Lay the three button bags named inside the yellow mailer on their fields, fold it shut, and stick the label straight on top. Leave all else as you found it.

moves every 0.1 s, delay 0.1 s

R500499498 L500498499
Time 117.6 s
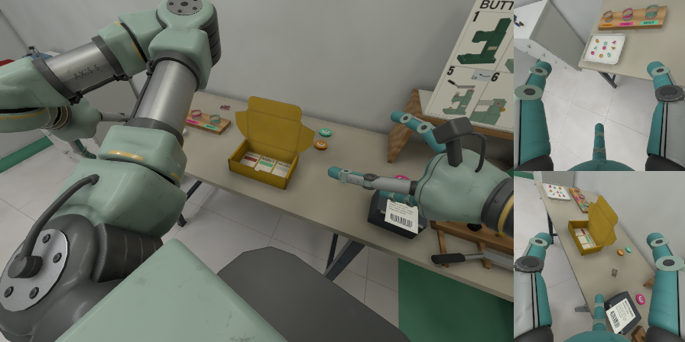C547 R551558314464543583593508536142t500418647i571541647m429541647e630559236 L404570360481566573596498527142t500582647i571459647m429459647e472520354 E538546

R500496498 L500496499
R500489499e500492500 L500489498e504492500
R500480499e500483500 L500480498e503483500
R500474499e500477500 L500473498e503476500
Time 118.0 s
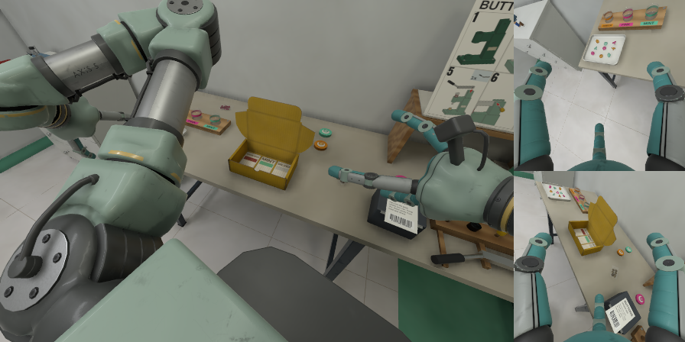C547 R551558314464543583593508536142t500418647i571541647m429541647e630558236 L404569359481566573596498527142t500582647i571459647m429459647e472520353 E538546

R500475498e500477499 L500475498e503477501
R500481498e500483499 L500481498e503483501
Re500492499 L500489499
hold
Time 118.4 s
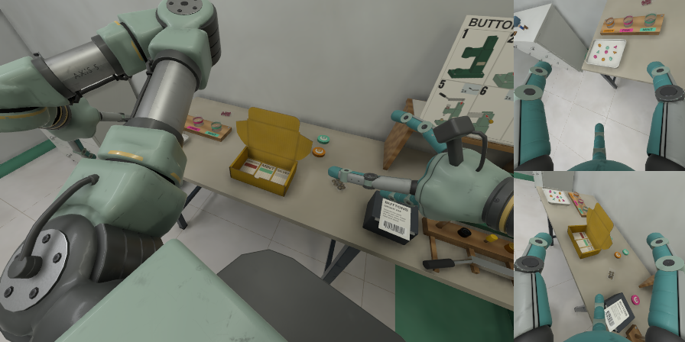C547 R551558314464543583593508536142t500418647i571541647m429541647e630559236 L404570359481566573596498527142t500582647i571459647m429459647e472521354 E538546

R500499499
hold
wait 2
E497500
E479499
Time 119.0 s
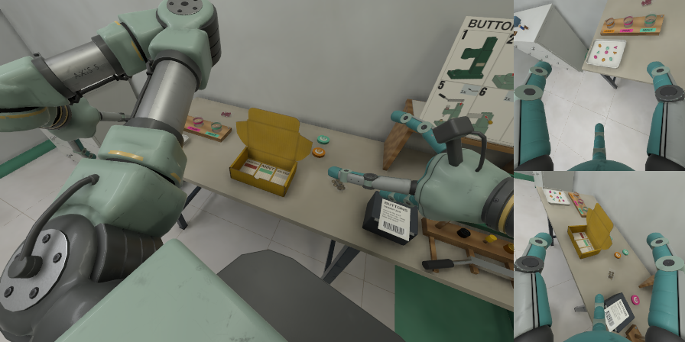C547 R551558314464543583593508536142t500418647i571541647m429541647e630559236 L404570360481566573596498527142t500582647i571459647m429459647e472520354 E538546

E451497
E425495
E419495
E436496
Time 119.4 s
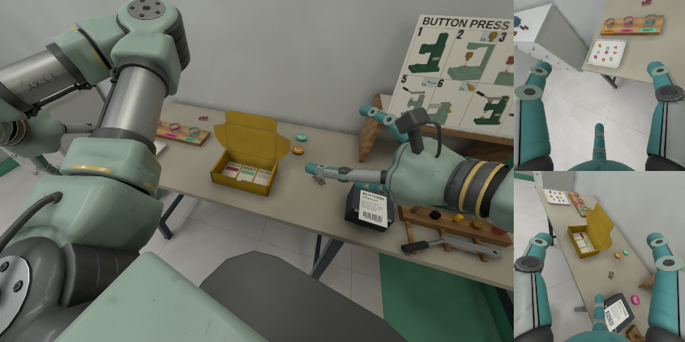C546 R533558322448543574583508554142t500418647i571541647m429541647e626559263 L380570337466566567589498546142t500582647i571459647m429459647e448521345 E526546

hold
hold
hold
hold
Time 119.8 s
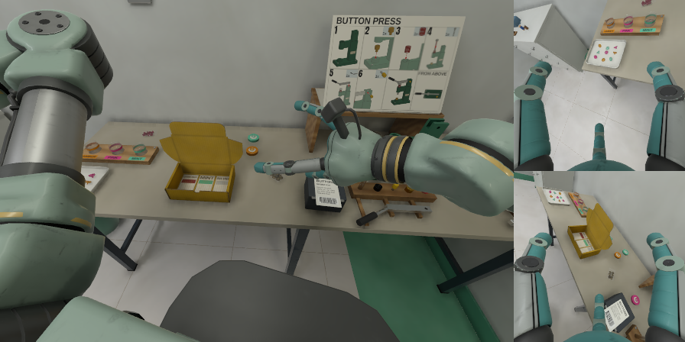C545 R517559326436543564573508568142t500418647i571541647m429541647e619559283 L364570315455566561580498560142t500582647i571459647m429459647e429521334 E516545

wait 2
R500497500500500501500t500501500i499500500m501500500 L499499501500500501500t500499500i499501500m501501500
R498490511498499507500t500509500i492496500m508496500 L490504512498499507500t500491500i492505500m508505500
R495483523495498514500t500512500i490494500m510494500 L480509524496499514500t500488500i490506500m510506500
R495479531492497519500t500511500i491494500m509494500 L474513535494499519500t500489500i490505500m510505500
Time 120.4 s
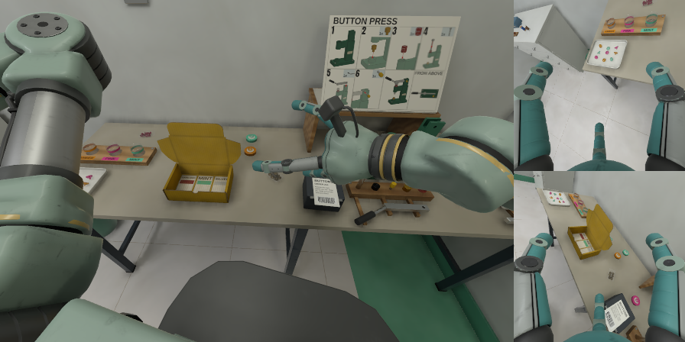C545 R516558328434542563572510568141t500421647i568539647m432539647e619560284 L362571315453565560579501561141t500579647i568461647m432461647e430523335 E516545

R497478533491496520500t500507499i491495499m509495499 L472513539494498521500t500492500i490505500m510505500
R500478530491496521500t500506500i491495500m509495500 L471513539494498522500t500494500i490505500m510505500
R502478526491496521500t500505500i491495500m509495500 L471512538494498523500t500495500i491506500m509506500
R504479522491497521500t500506500i490494500m510494500 L471511539494499523500t500495500i491506500m509506500e525586497
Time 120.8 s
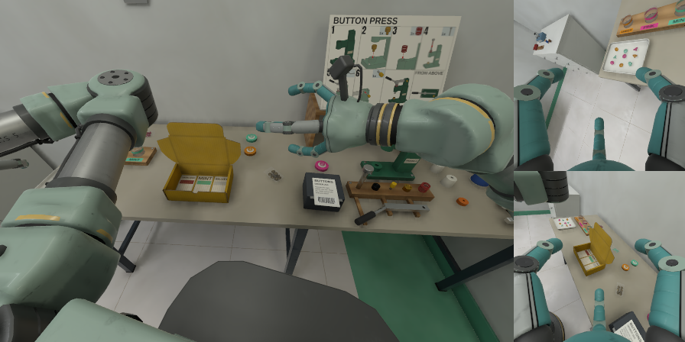C545 R514549340422529555562538569110t500435647i554531647m446531647e615569285 L350576330435554553574528561109t500565647i553469647m447469647e443552341 E516545

R505479521491497521500t500507500i490494500m510494500 L472511541494499523500t500493500i490506500m510506500
R507480520491497521500t500508500i490494500m510494500 L473511543495500523500t500492500i490506500m510506500
R509480519492497521500t500508500i490494500m510494500 L475510544496501523500t500491500i490506500m510506500
R511479518492498521500t500508500i490494500m510494500 L478508545497503523500t500492500i496502500m504502500
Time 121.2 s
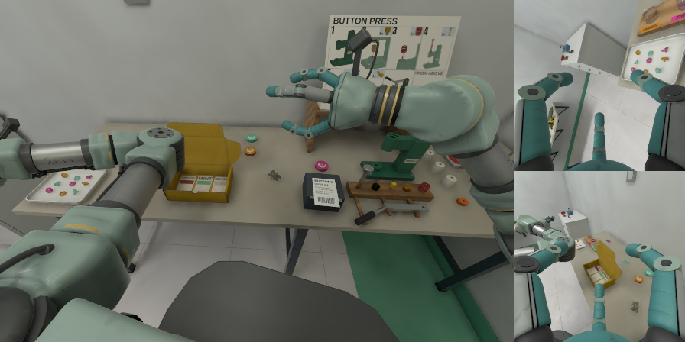C545 R516542348414514549546560565086t500444647i542524647m458524647e611577286 L339580346422538549562551559085t500556647i542476647m458476647e448580337 E516545

R512478517492499521500t500508500i490494500m510494500 L481506544497505523500t500492500i496502500m504502500
R512478516492500521500t500509500i489494500m511494500 L486504542497507522500t500492500
R513479515492500522500t500512500i489494500m511494500 L490502539497510521500t500499499i496503499m504503499
R515479515492501522500t500512500i489494500m511494500 L496499535497512519500t500496499i491505498m509505498
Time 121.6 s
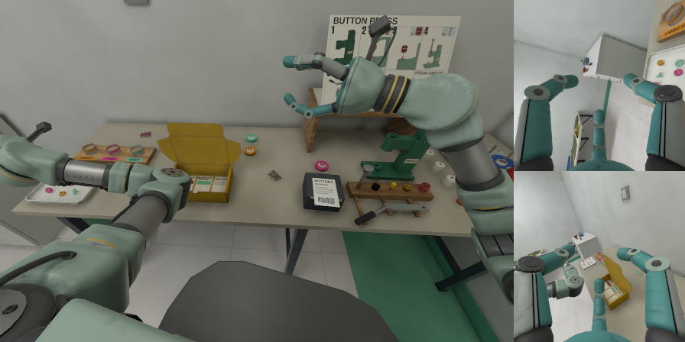C545 R520535354412498547530575559063t500453647i531518647m469518647e608581287 L333583360417520552551567554073t500547647i537478647m463478647e446596330 E516545

R517478515491502522500t500512500i494496500m506496500 L500496532497514519500t500499500i499500500m501500500
R518479515491502521500t500512500i495497500m505497500 L505495529496515518500t500494500i497501500m503501500
R518479514491503521500t500513500i496498500m504498500 L509494526496515517500t500497500i504498501m496498501
R519481515491504521500t500502499i496498498m504498498 L513493524495515516500
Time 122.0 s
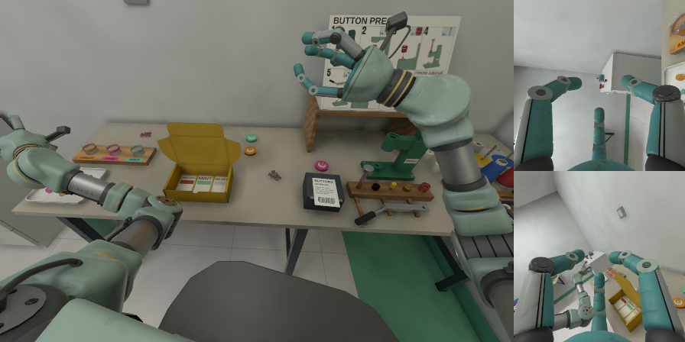C545 R526526361416478550506587549035t500471647i521512647m479512647e602588289 L332582374425503566540582542063t500543646i533481646m467481646e435612316 E516545

R520482515491504521500t500504498i491495497m509495497 L515493522495516516500
R521484516490505520500t500502500i499499500m501499500 L518493519495516516500i502499500m498499500
R521486515489505519500t500506499i497498499m503498499 L520493517494516516500
R520488515489506519500t500507498i494497497m506497497 L522493516494516516500
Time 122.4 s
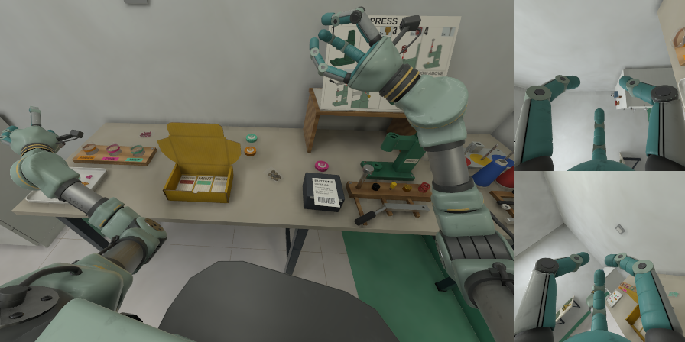C545 R534520368427464558485591538024t500476646i516509646m484509646e598591289 L338580383440494580529591529067t500542646i536479647m464479647e425620305 E516545

R520491515488506518500t500499501i502501501m498501501 L524493514494516516500
R519495515486506518500t500499502i505503502m495503502 L526495513494516515500
R518498514485506517500 L527496512494516515500
R517502514484506516500 L528496510494516515500e468499474
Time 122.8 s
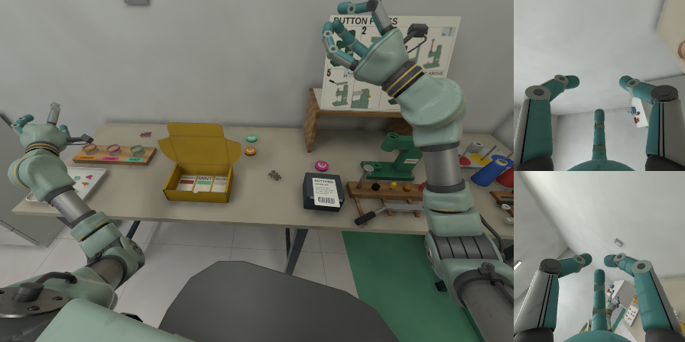C545 R540517373438460567469591527023t500478646i516509646m484509646e595593290 L346578388456491589517597518068t500542646i536479647m464479647e416622297 E516545

R516505513483505515500 L529496509494517516500e468496475
R514509512482505514500 L530496507494517516500e468493476
R513513511481505512500 L530497506494516516500e467490478
R511516510481505511500 L531498504494516515500e468488479
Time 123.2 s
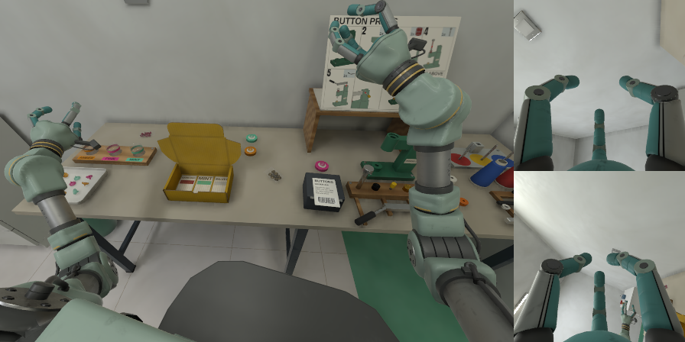C545 R547520380452466581452587508027t500478647i518511646m482511646e587597292 L358578393479492597498600508068t500542646i536479647m464479647e402621286 E516545

R509518509480504510500 L531499503494516515500
R508520507479504510500 L532499502494516515500
R506522505479503509500 L532500501494516516500
R506525503479503508500 L532501500494516516500
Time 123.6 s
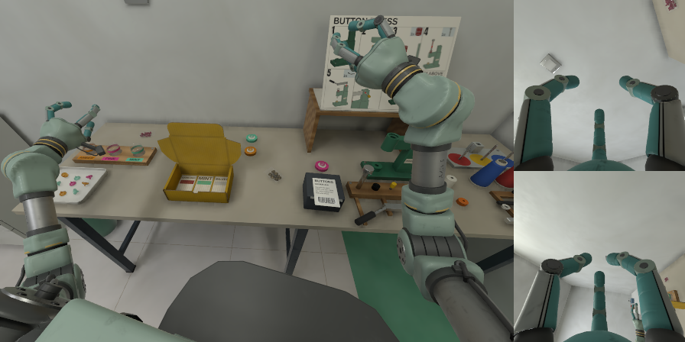C545 R550528384459482590441580489027t500478647i518511646m482511646e585597293 L370578395499498600480598502068t500542646i536479647m464479647e391615279 E516545

R505526502479502507500 L531502499494516515500
R505527501478502506500 L530502498493516515500e480480496
R505528500478502506500e514489500 L529503497493515515500
R506529498478502506500e519487499 L529503496493515516500
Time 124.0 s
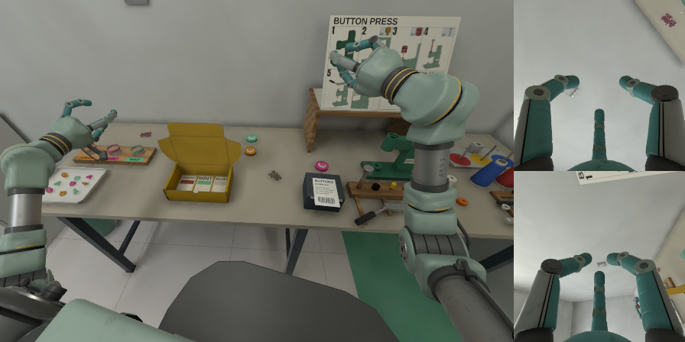C545 R552539385462503593434569471027t500478647i518511646m482511646e587594294 L382580395519508598462593500068t500542646i536479647m464479647e384608276 E516545

R507529497478503506500e525484497 L528504495493515516500
R508528495478503506500e528480496 L527504495492515516500
R509528495477503506500e531476495 L525504495492515516500
R511528494478502506500e530474494 L523505495492515516500
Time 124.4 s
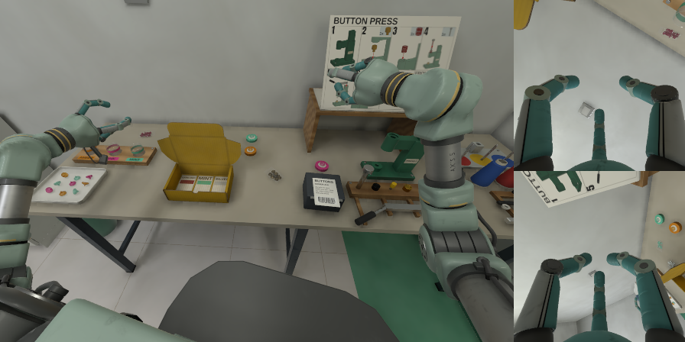C545 R554550384465526590427553456027t500478647i518511646m482511646e597588292 L392583393533522592444583501068t500542646i536479647m464479647e377600277 E516545

R512527493478503506500e528473494 L522505494492515515500
R513526492478503506500e526473494 L520504494492515515500
R513526491478504506500e522474495 L519504493492515516500
R514525491478504506500e515479497 L517504493493514516500
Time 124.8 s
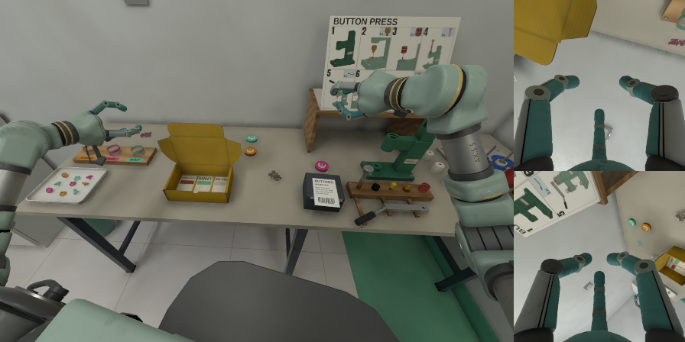C545 R558561382465547581422534447027t500478647i518511646m482511646e607579289 L400586392544538581430571505068t500542646i536479647m464479647e372590279 E516545

R514523490478504506500e509483499 L516503493493514516500
R515522489479504507500 L514503493492515515500
R515522488479504507500 L513501493492515515500
R515521487479505507500 L511500493492515515500
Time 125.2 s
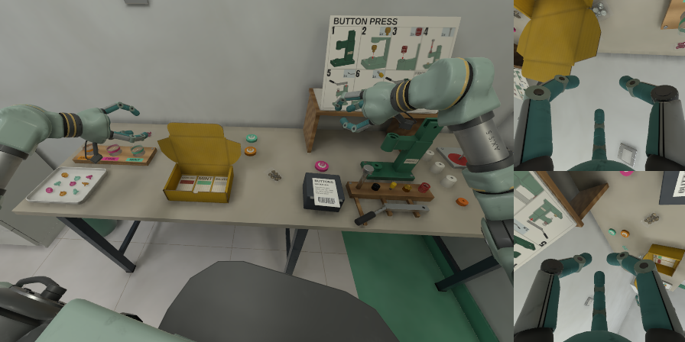C545 R563571379465564568417512445027t500478647i518511646m482511646e611574288 L406588389548554569418557513068t500542646i536479647m464479647e369578284 E516545

R515520486479505507500 L510500493492515516500
R515519485479505507500 L508498494492515516500
R516518484479505507500 L507497494493515515500
R515516483478505507500 L506495495493516514500
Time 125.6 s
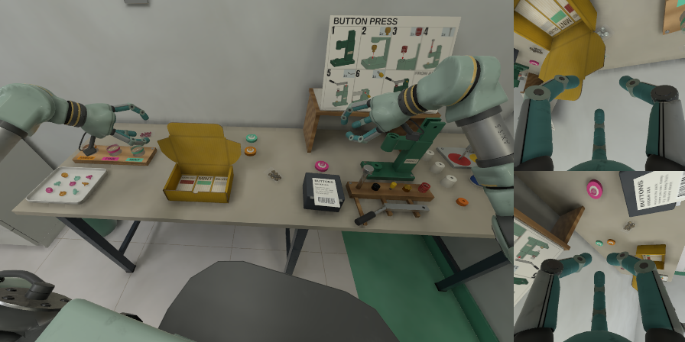C545 R567578374462576553414493449027t500478647i518511646m482511646e612572288 L409589387548568555413543522068t500542646i536479647m464479647e369570288 E516545

R515516482478505507500 L505495495492516514500
R515515480479505507500 L505492497492516514500
R516515479479505507500 L505489498492516514500
R516514478479504507500 L504486500492517514500
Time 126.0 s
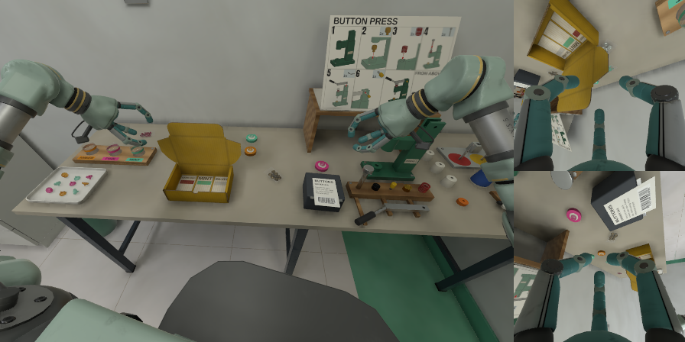C545 R573586366457585532413471461027t500478647i518511646m482511646e614568287 L410588386543582536412529538068t500542646i536479647m464479647e376567301 E516545

R515512479480503507500 L503485501492516513500
R510507485486502505500 L502489501495511509500
L501493500
hold
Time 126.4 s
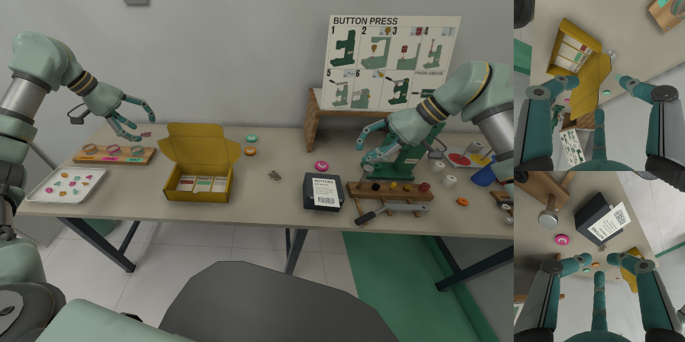C545 R577590360452586515414456473027t500478647i518511646m482511646e615566286 L411584386536590522417521551068t500542646i536479647m464479647e382563310 E516545

L499498498500500500500
R500499498
hold
hold
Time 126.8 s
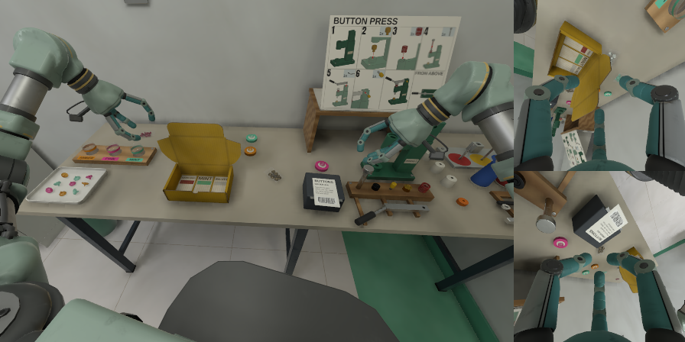C545 R577590360452586514414456473027t500478647i518511646m482511646e615566286 L411584386536591522417521551068t500542646i536479647m464479647e382563310 E516545

hold
R501498498 L501497498
R501498497 L502496497
hold
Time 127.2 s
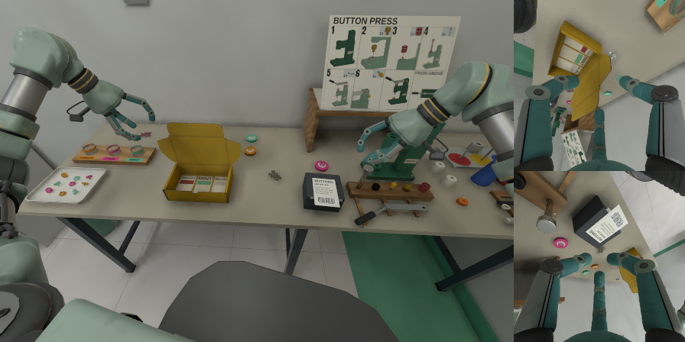C545 R578590360452586514414456473027t500478647i518511646m482511646e615566286 L411584386536591522417521551068t500542646i536479647m464479647e382563310 E516545

hold
R501499498
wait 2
B500501500
B500505498
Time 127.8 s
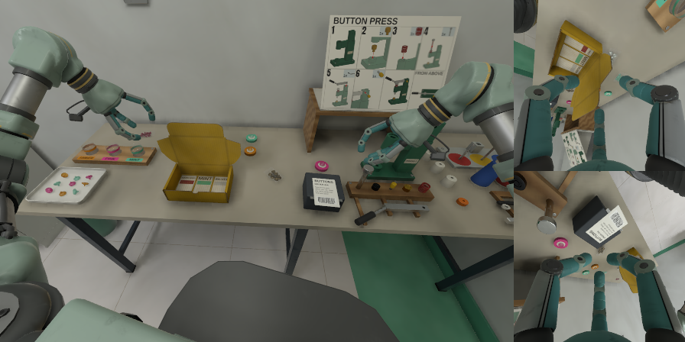C545 R578590359452586514414456473027t500478647i518511646m482511646e615566286 L411583386536591522417521551068t500542646i536479647m464479647e382563310 E516545

B500512495
B501520492
B501528489
B501535486
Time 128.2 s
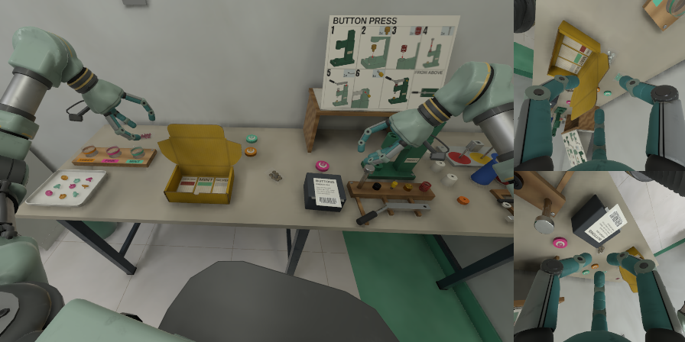C545 R577590359451586514414456473027t500478647i518511646m482511646e614566287 L411583386536591522417521551068t500542646i536479647m464479647e381563311 E516545

B501542484
B502548482
B503553479
B503557477
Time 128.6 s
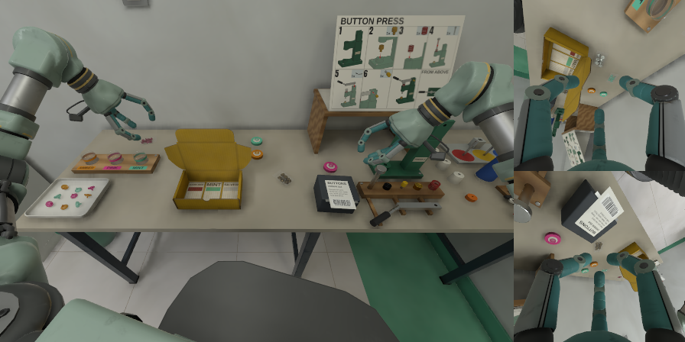C545 R578590359451586514414456473027t500478647i518511646m482511646e613566286 L411583386536591522417521551068t500542646i536479647m464479647e379563313 E516545

B503561476
B503564475
B503566474
B503566474
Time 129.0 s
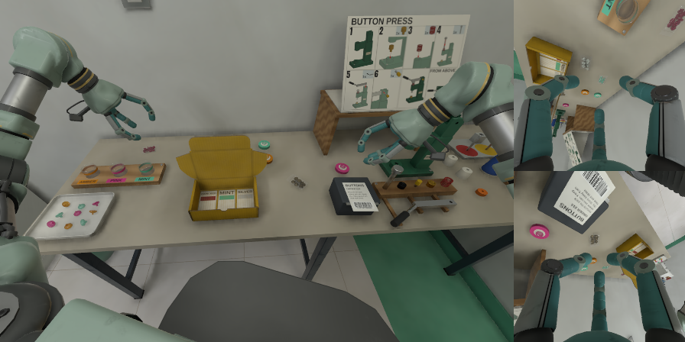C545 R578590359452586514414456473027t500478647i518511646m482511646e612566286 L411583386536591522417521551068t500542646i536479647m464479647e379563313 E516545

B503567474
B503566474
B503564474
B503561476
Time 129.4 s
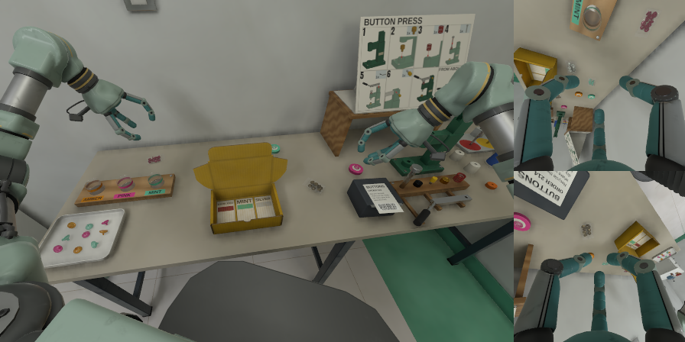C545 R578590359452586514414456473027t500478647i518511646m482511646e613566286 L411584386536591522417521551068t500542646i536479647m464479647e380563313 E516545

B502558477
B502554479
B502549481
B502543483
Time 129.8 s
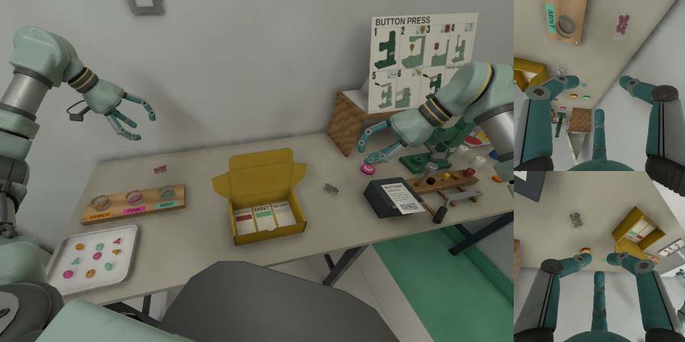C545 R578590359452586514414456473027t500478647i518511646m482511646e616566286 L412584385536591522417521551068t500542646i536479647m464479647e383562310 E516545

B501536485
B501529488
B501522492
B501515495
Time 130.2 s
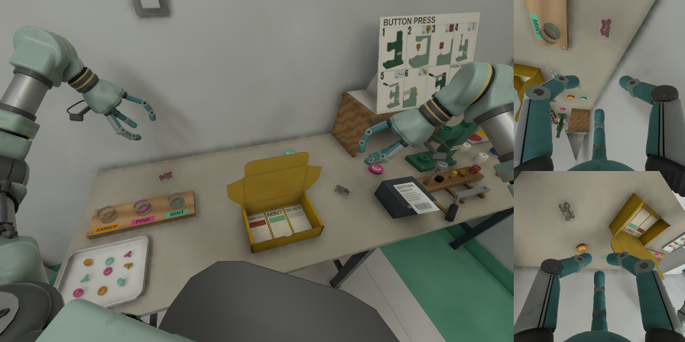C545 R579590359452586514414457473027t500478647i518511646m482511646e616566286 L412584385536591522417521551068t500542646i536479647m464479647e382562311 E516545

hold
L501498498
hold
hold
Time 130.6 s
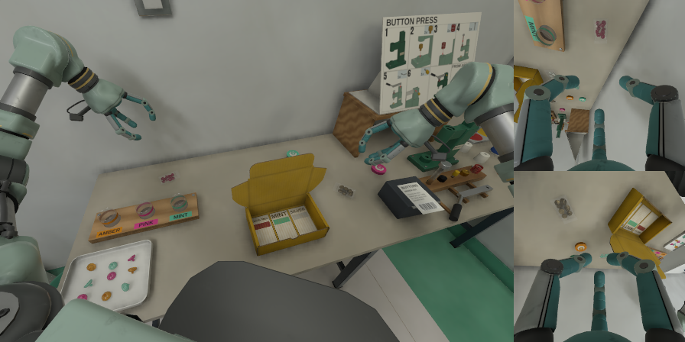C545 R578590359452586514414456473027t500478647i518511646m482511646e616566286 L412583385536591522417521551068t500542646i536479647m464479647e382562310 E516545

hold
hold
hold
hold
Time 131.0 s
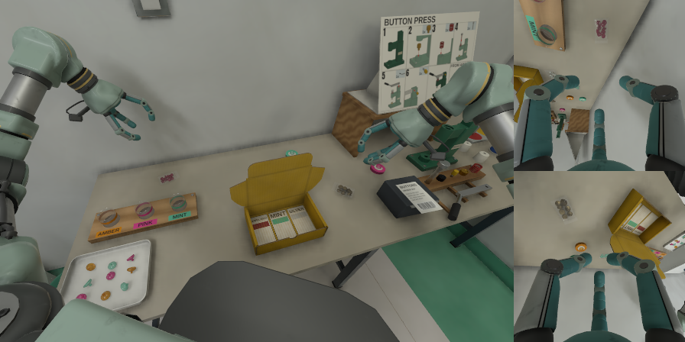C545 R578590359452586514414456473027t500478647i518511646m482511646e615566286 L411584385536591522417521551068t500542646i536479647m464479647e382563310 E516545

hold
R501499498 L501515498500497500500
L499533498500494500500
L497549499500492500500
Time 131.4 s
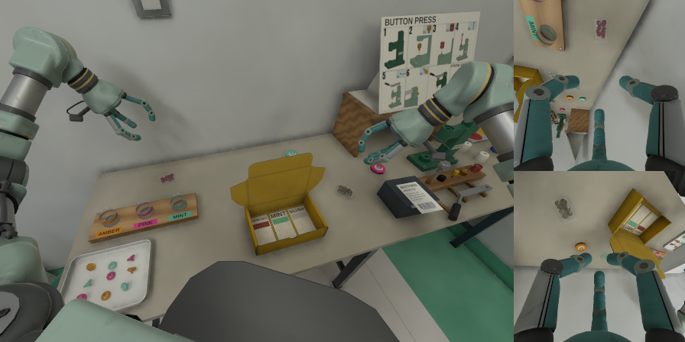C545 R578590359452586514414456473027t500478647i518511646m482511646e615566286 L411587385536591522416521549068t500542646i536479647m464479647e381565309 E516545

L497555499500490500500
L499558499500490500500
L499557499501490500500
L501551500501493500500
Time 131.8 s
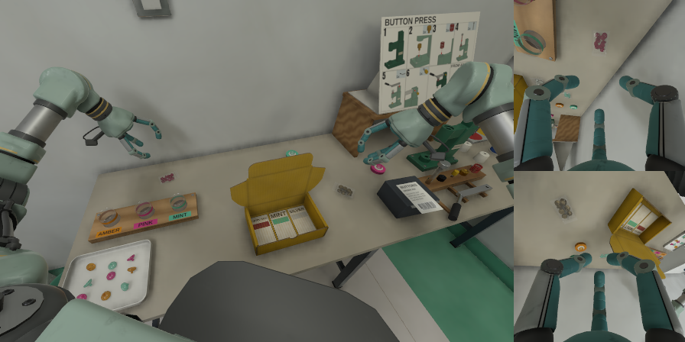C545 R578590359452586514414456473027t500478647i518511646m482511646e615566286 L410607386533591526410522539068t500542646i536479647m464479647e379574303 E516545

L503542501
L504526501
hold
L501501499500499501500
